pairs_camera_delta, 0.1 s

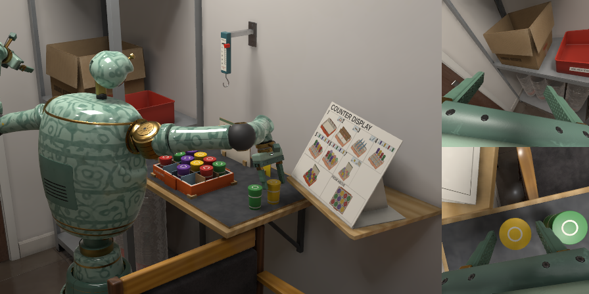R 192 132 2282, 22 97 8, -79 23 -57, 72. L -842 -361 2636, 20 5 98, 75 63 -19, 110. Base. Camera 1033, -1 -93 -36

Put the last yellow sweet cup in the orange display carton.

R: position x=+0 y=+1 z=-1 grip=-26 | L: position x=+0 y=+0 z=+0 | base forward=+0 left=+0 turn_left=+0.0
